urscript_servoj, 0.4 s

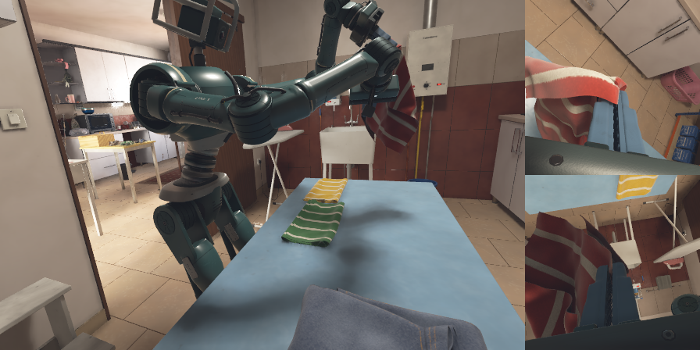R joints 77 15 -56 66 -70 79 -54, 541 51 1135, -14 81 -56, -98 -18 -1, 3. L joints 95 24 -48 87 48 -105 75, 597 156 1314, 74 1 -68, 37 -84 40, 2. Torso joints 433. Base. Camera 574 -763 1172, -40 88 -25, 91 40 -8
servoj([1.3455, 0.2594, -0.9728, 1.1434, -1.2241, 1.3705, -0.9437]) # right
rq_move(248) # right
servoj([1.6504, 0.4170, -0.8300, 1.5168, 0.8464, -1.8341, 1.3141]) # left
rq_move(250) # left
set_torso([0.433])
set_base([0.000, 0.000, 0.0000])

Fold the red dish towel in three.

servoj([1.3889, 0.3587, -1.0199, 1.2810, -1.3212, 1.3572, -0.8393]) # right
rq_move(242) # right
servoj([1.6450, 0.4166, -0.8395, 1.5162, 0.8573, -1.8486, 1.5522]) # left
rq_move(254) # left
